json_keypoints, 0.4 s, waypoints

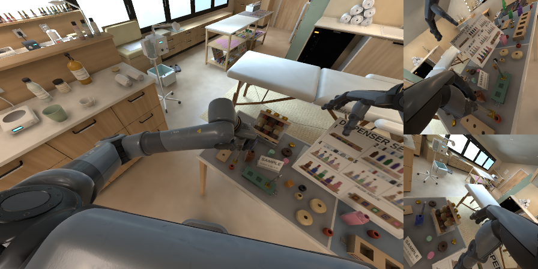R 520 -386 1193, 0 0 -100, 100 9 0, 96, tips 17 -13 122, 29 106 123, 6 107 125, -18 107 121. L 432 -95 1066, -1 0 -100, -45 89 0, 2, tips 17 -37 124, 24 -55 124, 6 -56 126, -13 -49 121. Base. Camera 124 13 1523, 60 10 -79, 17 -99 0
{"right": {"points": [519.3, -385.8, 1312.6, 461.8, -391.0, 1192.4, 577.3, -380.1, 1192.7], "thumb": [16.9, -12.8, 121.9], "index": [29.1, 106.0, 123.5], "middle": [5.6, 107.1, 124.6], "ring": [-18.0, 106.9, 121.0]}, "left": {"points": [432.8, -94.8, 1186.4, 427.0, -85.0, 1066.5, 436.7, -104.3, 1066.4], "thumb": [17.5, -37.1, 123.5], "index": [24.2, -54.8, 124.0], "middle": [5.6, -55.7, 125.8], "ring": [-12.7, -48.8, 121.1]}, "base": [0.0, 0.0, 0.000]}

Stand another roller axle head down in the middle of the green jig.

{"right": {"points": [519.2, -386.1, 1312.5, 461.7, -391.3, 1192.3, 577.2, -380.3, 1192.7], "thumb": [16.8, -12.7, 121.9], "index": [29.1, 105.9, 123.5], "middle": [5.6, 107.0, 124.6], "ring": [-18.0, 106.8, 121.1]}, "left": {"points": [391.2, -199.7, 1161.1, 387.2, -190.8, 1041.1, 394.5, -209.4, 1041.2], "thumb": [18.4, -49.4, 119.6], "index": [24.2, -49.8, 122.2], "middle": [5.6, -49.2, 122.7], "ring": [-13.2, -48.7, 121.1]}, "base": [-0.1, 0.0, 0.000]}
